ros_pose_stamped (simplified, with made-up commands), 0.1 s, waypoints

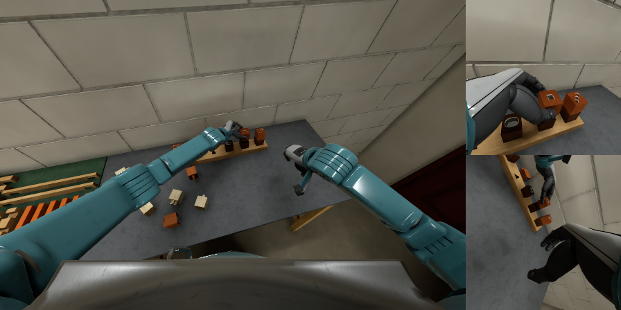R 414 -229 177, 15 -35 -92, 91 41 -1, 59, tips 15 10 124, 21 84 125, 4 84 125. L 634 -50 120, 20 -74 -64, -97 -26 -1, 34, tips 16 -22 124, 21 -71 125, 4 -71 125. Base. Camera 107 0 641, 61 0 -79, 0 -100 0
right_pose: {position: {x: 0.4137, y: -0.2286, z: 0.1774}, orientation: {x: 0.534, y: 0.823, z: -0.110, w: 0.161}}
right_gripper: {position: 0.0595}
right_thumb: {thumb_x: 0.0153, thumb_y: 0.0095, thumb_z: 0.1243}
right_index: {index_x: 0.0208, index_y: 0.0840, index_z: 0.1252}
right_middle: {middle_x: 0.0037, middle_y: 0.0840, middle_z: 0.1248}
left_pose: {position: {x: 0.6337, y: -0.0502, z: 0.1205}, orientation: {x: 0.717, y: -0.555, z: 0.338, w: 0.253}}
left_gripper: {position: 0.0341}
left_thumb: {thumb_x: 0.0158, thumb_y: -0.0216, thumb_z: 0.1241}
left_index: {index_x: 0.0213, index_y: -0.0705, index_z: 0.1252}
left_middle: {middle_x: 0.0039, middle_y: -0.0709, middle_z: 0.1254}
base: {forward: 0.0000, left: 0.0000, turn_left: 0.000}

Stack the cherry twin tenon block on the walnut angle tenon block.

right_pose: {position: {x: 0.4136, y: -0.2282, z: 0.1780}, orientation: {x: 0.538, y: 0.820, z: -0.113, w: 0.163}}
right_gripper: {position: 0.0593}
right_thumb: {thumb_x: 0.0154, thumb_y: 0.0093, thumb_z: 0.1243}
right_index: {index_x: 0.0208, index_y: 0.0834, index_z: 0.1252}
right_middle: {middle_x: 0.0037, middle_y: 0.0842, middle_z: 0.1249}
left_pose: {position: {x: 0.6351, y: -0.0514, z: 0.1137}, orientation: {x: 0.717, y: -0.555, z: 0.338, w: 0.253}}
left_gripper: {position: 0.0205}
left_thumb: {thumb_x: 0.0172, thumb_y: -0.0478, thumb_z: 0.1171}
left_index: {index_x: 0.0203, index_y: -0.0541, index_z: 0.1212}
left_middle: {middle_x: 0.0041, middle_y: -0.0608, middle_z: 0.1224}
base: {forward: -0.0001, left: 0.0004, turn_left: -0.001}
